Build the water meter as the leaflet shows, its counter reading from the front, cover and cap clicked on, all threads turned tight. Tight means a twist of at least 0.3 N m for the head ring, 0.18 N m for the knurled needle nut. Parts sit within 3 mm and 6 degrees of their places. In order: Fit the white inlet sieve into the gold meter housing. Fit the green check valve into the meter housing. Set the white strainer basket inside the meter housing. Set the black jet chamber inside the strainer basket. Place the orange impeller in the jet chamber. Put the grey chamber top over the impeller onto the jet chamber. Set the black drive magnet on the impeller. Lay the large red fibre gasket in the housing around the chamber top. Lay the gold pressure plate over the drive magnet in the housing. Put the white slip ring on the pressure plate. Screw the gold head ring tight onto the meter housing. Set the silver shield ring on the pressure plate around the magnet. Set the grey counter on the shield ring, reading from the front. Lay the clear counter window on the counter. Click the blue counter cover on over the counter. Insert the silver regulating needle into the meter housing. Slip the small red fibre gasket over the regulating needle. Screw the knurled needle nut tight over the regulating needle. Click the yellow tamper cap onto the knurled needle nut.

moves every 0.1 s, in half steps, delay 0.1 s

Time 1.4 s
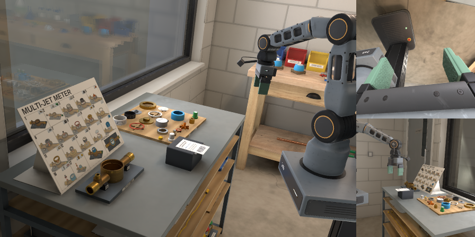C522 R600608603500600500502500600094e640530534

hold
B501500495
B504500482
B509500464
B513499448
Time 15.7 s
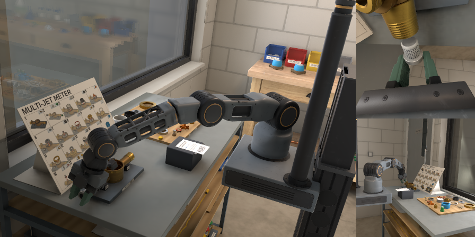C522 R445666465468594493589528465028e534598507

R505512507503496499500
hold
R501502503
hold
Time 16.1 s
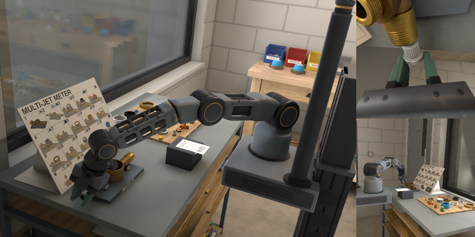C522 R446668466468595494590528466028e534597507

R500500500
R500500500
R502500504
R504500509
R505500512
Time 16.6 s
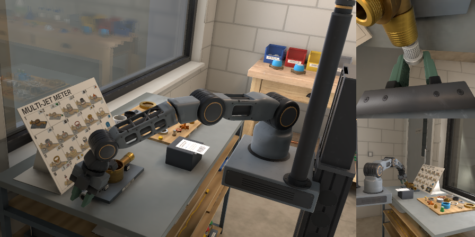C522 R446667467468595494590528466028e534595508

R505500512
R504500514
R506500517
R508500523
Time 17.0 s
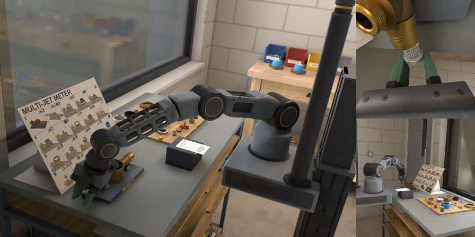C522 R446667468467594492590528467028e535592508

R501500503501500498500 B500500500
hold
hold
hold
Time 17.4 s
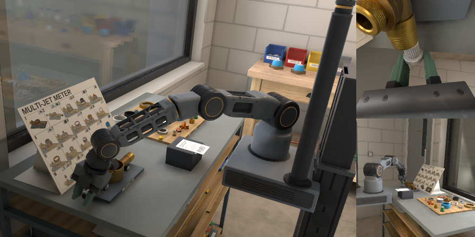C522 R447667468468594492590528467028e535593508

hold
hold
R498502499504500498500
R497502494
hold
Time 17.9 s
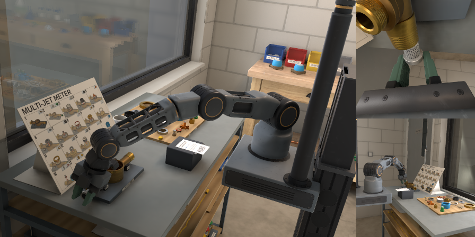C522 R446668467469595493590528467028e534596508

hold
R500498500
hold
hold
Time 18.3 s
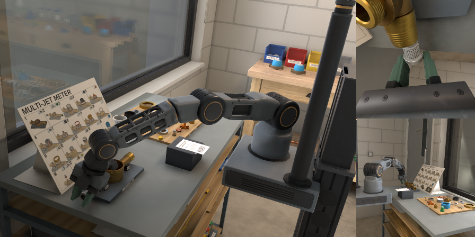C522 R446667467469595493590528467028e534596507

R502500504
R502498508
R503498511
R505498512
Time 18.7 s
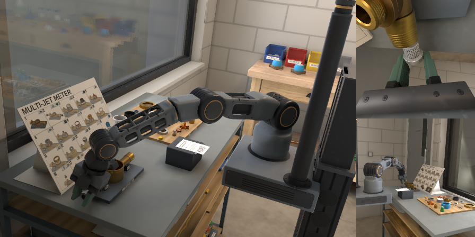C522 R446667468469595493590528467028e534594508

R505500515
R508500518
R502498501500500500500
R502500501502502497500
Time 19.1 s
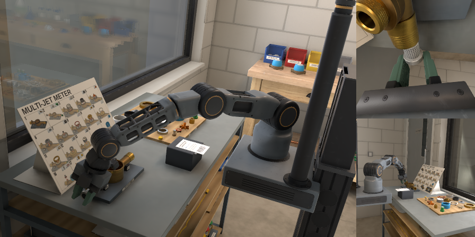C522 R447667468467594491590529467028e535592508

hold
hold
R500500504
hold
R501502503
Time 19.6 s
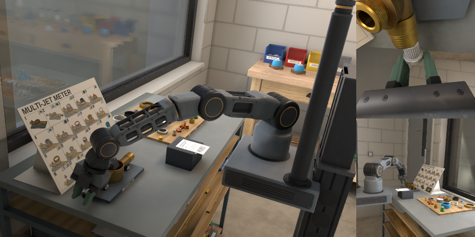C522 R446667468468595492590527466028e535593508

R498502499503500499500
R497504494
hold
hold
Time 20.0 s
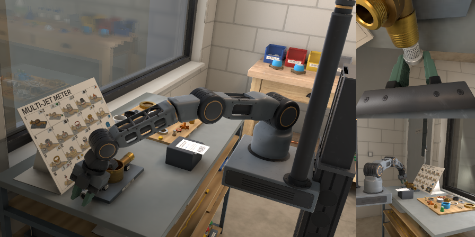C522 R446668467469595494590527467028e534597507

hold
R500500500
R502502504
R504502509
R505502512
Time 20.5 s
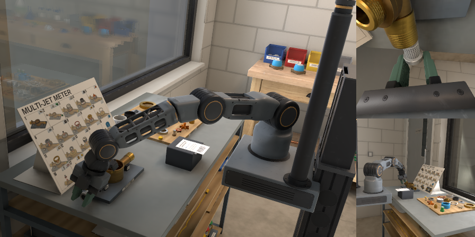C522 R446668468469595493590528467028e534595508

R505502512
R504502516
R507502520
R502500501500500500500 B500500500
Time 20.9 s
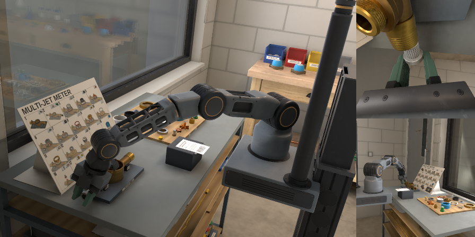C522 R447668467467594492590528467028e535592508

R502502501503502499500
R499500502
R499500502501500498500
hold
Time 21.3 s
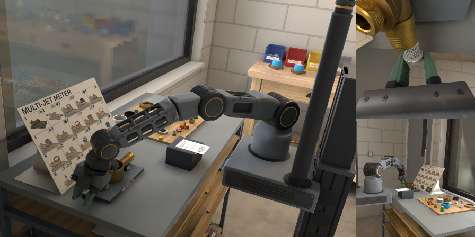C522 R447668468468594493590528467028e535594508

hold
R498500499503500499500
R496500495
hold
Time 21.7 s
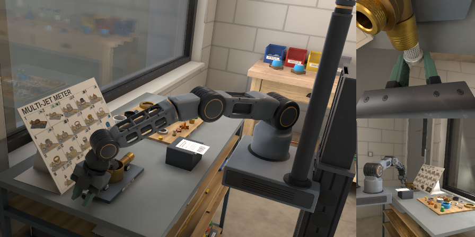C522 R446668467468595494590528467028e534596508

R499498497
hold
hold
hold
R500500504
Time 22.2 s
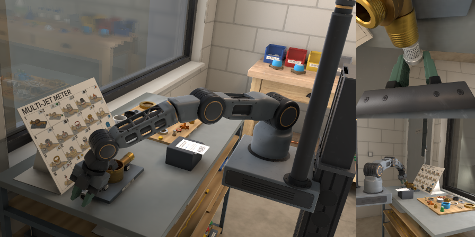C522 R446668467468595494590528467028e534596507

R501500510
R502500513
R502500513
R504500514
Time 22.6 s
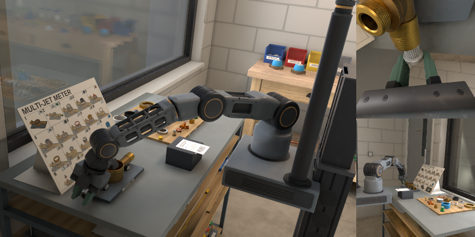C522 R446667468468594493590528467028e534593508

R507502516
R508502514
R506502510
R507502511
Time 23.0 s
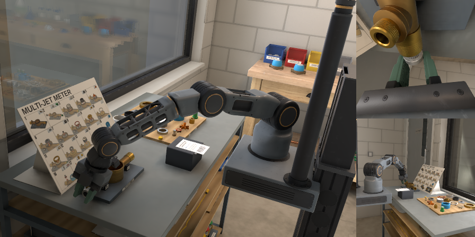C522 R447667471468595493590528467028e535590509

R507502511
R507502511
R507502511
R506502510
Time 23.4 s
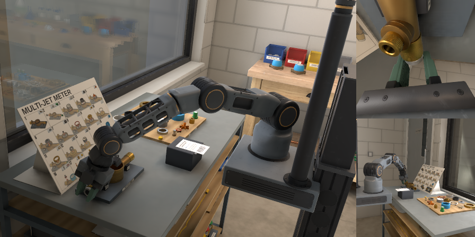C522 R448667473468594493590529467028e535587511

hold
hold
R502498501500500500500
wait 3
R500500500500500500500
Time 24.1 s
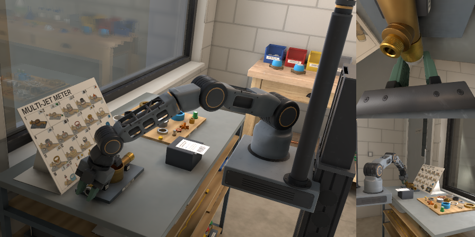C522 R448667473467594492590529467028e535586511

hold
hold
hold
R500498500500500500510
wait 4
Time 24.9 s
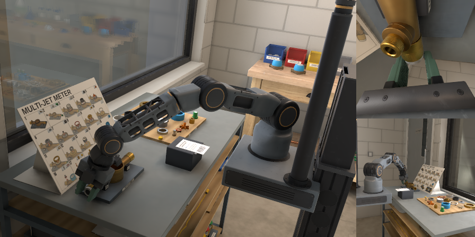C522 R448667473467594492590529467038e535587511

hold
hold
R501494494501502498500
R503482488
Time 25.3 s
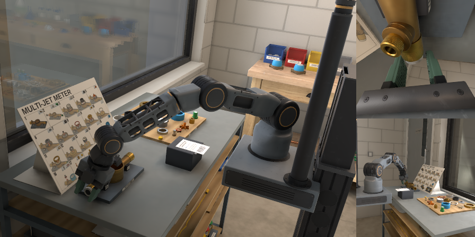C522 R448667473468594493590528467038e535587510

R506452490501500498500
R511420502
R523432539504492498500
R538470578506484497492
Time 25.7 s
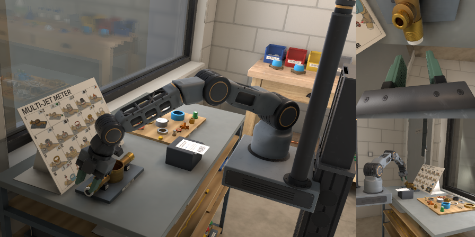C522 R451654475469595494591528469038e538577512

R546498601507480495500
R549504607507480495500
R549504607507480495500
R547506606507482495500
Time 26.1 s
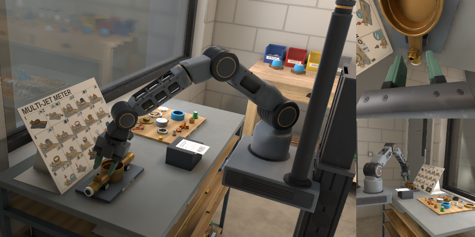C522 R461654496472596494595526484030e543561523

R547506606506480497500
R548506604506480497500
R547504606507480495500
R547506606507480495500
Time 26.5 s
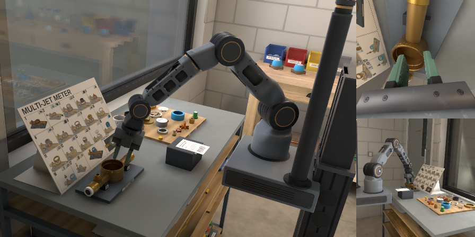C522 R471655519476597495597524500030e548553533

R548506604506480494500
R548504604506480494500
R547504606507480495500
R547506606506480497500
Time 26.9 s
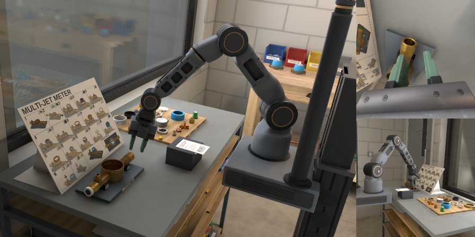C522 R481656541480598496597521515030e553548543

R548506604505480496500
R546506603506480494500
R545504605506480494500
R547504606505480496500
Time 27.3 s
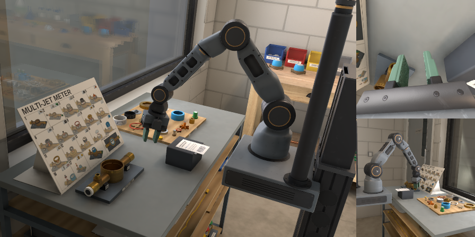C522 R493657566484599496593516532030e557545553

R548504604505480496500
R548506604505480496500
R547506606506480494500
R547506606506478494500
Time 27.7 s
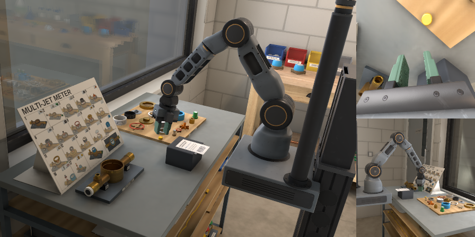C522 R502658586487599497589513544030e560545563

R545504605505478496500
R545504605505480496500
R547504606505480496500
R547504606503480495500
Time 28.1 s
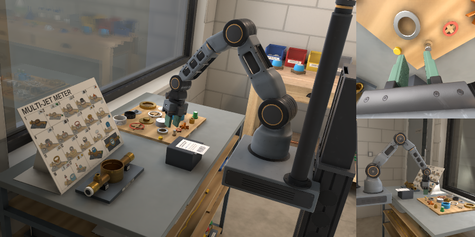C522 R512659608490600497581509557030e563547574

R547504606504478493500
R547506606506478494500
R545506605505480496500
R545504605503480495500
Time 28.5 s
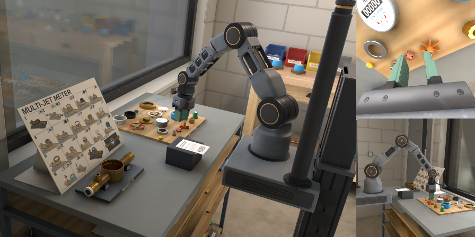C522 R523660630494600499572505570030e567552585

R547504606503480495500
R547504606503480495500
R546504603503480495500
R544504600503480495500
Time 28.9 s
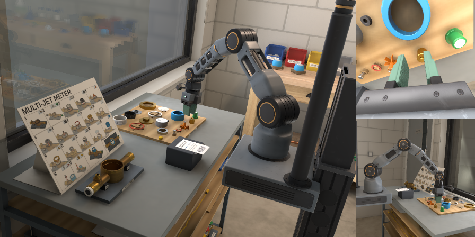C522 R533661653498600499560502580030e570559596

R535504578502484497500
R524502554502490497500
R512500528501494498500
hold
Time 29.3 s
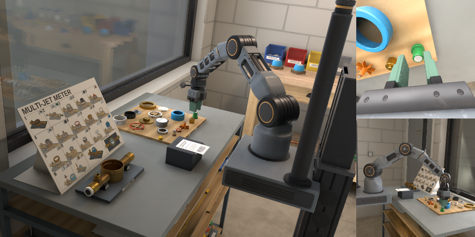C522 R539662665500600500553500585030e572565602

hold
R498500499
hold
R496508500
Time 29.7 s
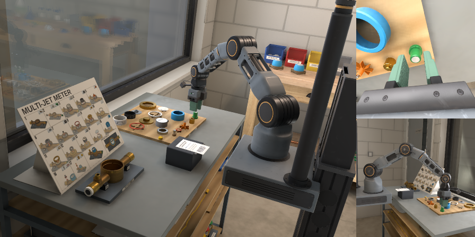C522 R539662665500600500553500585030e572565602

R492516502
R492522502
R495522501
R498516499
